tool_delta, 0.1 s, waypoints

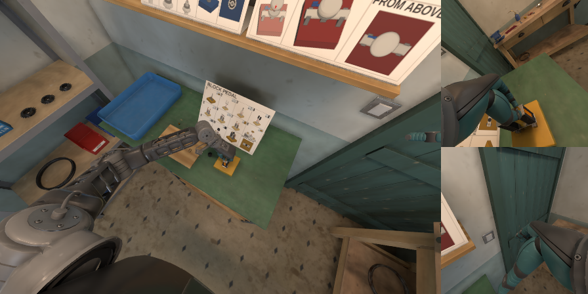R 415 233 134, 0 82 57, 100 0 -1, 96, tips 15 -12 123, 21 106 124, 4 106 125, -13 107 122. L 29 706 276, 0 100 1, -94 0 33, 0, tips 16 -35 123, 16 -57 124, 6 -44 67, -10 -40 59. Base. Head 31 64. Camera 845, 0 90 44, 100 0 0

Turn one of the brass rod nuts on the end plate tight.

R500500500500500499500 L500499500501500531499t500492497i501506498m500500498r500499498
